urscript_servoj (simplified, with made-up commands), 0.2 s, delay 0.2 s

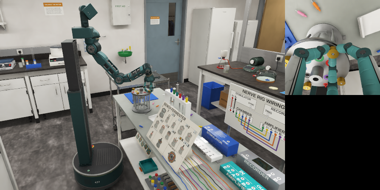R joints 19 34 88 42 -108 118, 549 -91 205, 0 0 -100, -48 -88 0, 18, tips 0 -15 151, 16 9 152, -16 9 152. Torso joints 761. Base. Camera 251 -1790 875, 12 92 -38, 99 -14 -2
servoj([0.3362, 0.5874, 1.5279, 0.7245, -1.8826, 2.0519])
rq_move(224)
set_thumb([0.000, -0.015, 0.151])
set_index([0.016, 0.009, 0.152])
set_middle([-0.016, 0.009, 0.152])
set_torso([0.761])
set_base([0.000, 0.000, 0.0000])

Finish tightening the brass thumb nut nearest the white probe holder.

servoj([0.3257, 0.5414, 1.6138, 0.6325, -1.7635, 2.2738])
rq_move(203)
set_thumb([0.000, 0.015, 0.130])
set_index([-0.022, -0.013, 0.118])
set_middle([0.025, -0.015, 0.115])
set_base([0.000, 0.000, -0.0001])
